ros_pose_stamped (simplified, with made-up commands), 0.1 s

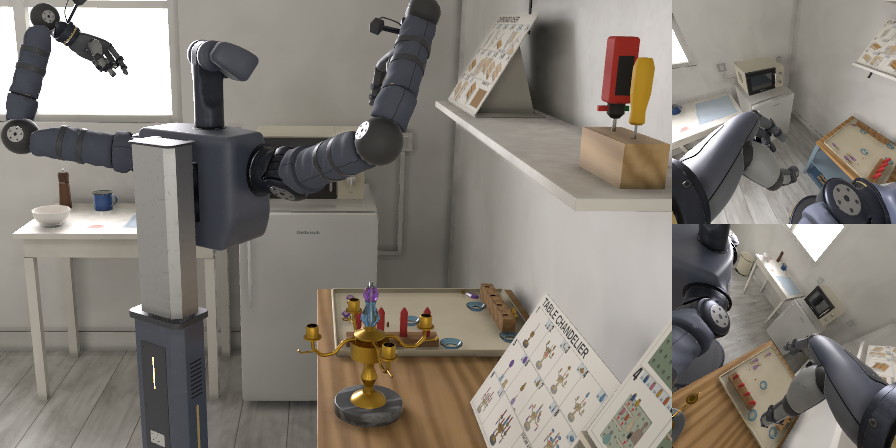R 196 -405 646, 0 0 -100, 50 87 0, 96, tips 15 -12 123, 24 106 124, 6 107 125, -10 40 66, -21 39 60. L 117 381 686, 17 -62 -77, -97 -26 -1, 27, tips 15 -18 124, 15 -76 125, 6 -44 74, -10 -40 66, -21 -39 59. Base. Camera -1318 -1227 829, 82 52 -26, 54 -84 1
right_pose: {position: {x: 0.1958, y: -0.4053, z: 0.6465}, orientation: {x: 0.259, y: 0.966, z: 0.000, w: 0.000}}
right_gripper: {position: 0.0960}
right_thumb: {thumb_x: 0.0149, thumb_y: -0.0120, thumb_z: 0.1230}
right_index: {index_x: 0.0235, index_y: 0.1063, index_z: 0.1241}
right_middle: {middle_x: 0.0059, middle_y: 0.1065, middle_z: 0.1251}
right_ring: {ring_x: -0.0099, ring_y: 0.0398, ring_z: 0.0658}
right_little: {little_x: -0.0215, little_y: 0.0389, little_z: 0.0597}
left_pose: {position: {x: 0.1174, y: 0.3812, z: 0.6859}, orientation: {x: 0.745, y: -0.573, z: 0.274, w: 0.204}}
left_gripper: {position: 0.0269}
left_thumb: {thumb_x: 0.0147, thumb_y: -0.0179, thumb_z: 0.1240}
left_index: {index_x: 0.0154, index_y: -0.0757, index_z: 0.1252}
left_middle: {middle_x: 0.0064, middle_y: -0.0439, middle_z: 0.0743}
left_ring: {ring_x: -0.0100, ring_y: -0.0402, ring_z: 0.0660}
left_little: {little_x: -0.0214, little_y: -0.0394, little_z: 0.0592}
base: {forward: 0.0000, left: 0.0000, turn_left: 0.000}

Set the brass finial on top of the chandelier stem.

right_pose: {position: {x: 0.1957, y: -0.4053, z: 0.6465}, orientation: {x: 0.259, y: 0.966, z: 0.000, w: 0.001}}
right_thumb: {thumb_x: 0.0150, thumb_y: -0.0120, thumb_z: 0.1229}
right_index: {index_x: 0.0237, index_y: 0.1059, index_z: 0.1239}
right_middle: {middle_x: 0.0059, middle_y: 0.1067, middle_z: 0.1251}
right_ring: {ring_x: -0.0100, ring_y: 0.0398, ring_z: 0.0653}
right_little: {little_x: -0.0209, little_y: 0.0389, little_z: 0.0593}
left_pose: {position: {x: 0.1174, y: 0.3811, z: 0.6859}, orientation: {x: 0.745, y: -0.573, z: 0.274, w: 0.204}}
left_gripper: {position: 0.0270}
left_thumb: {thumb_x: 0.0146, thumb_y: -0.0180, thumb_z: 0.1240}
left_index: {index_x: 0.0155, index_y: -0.0750, index_z: 0.1252}
left_middle: {middle_x: 0.0064, middle_y: -0.0439, middle_z: 0.0744}
left_ring: {ring_x: -0.0100, ring_y: -0.0402, ring_z: 0.0654}
left_little: {little_x: -0.0207, little_y: -0.0396, little_z: 0.0593}
base: {forward: 0.0000, left: 0.0000, turn_left: 0.097}
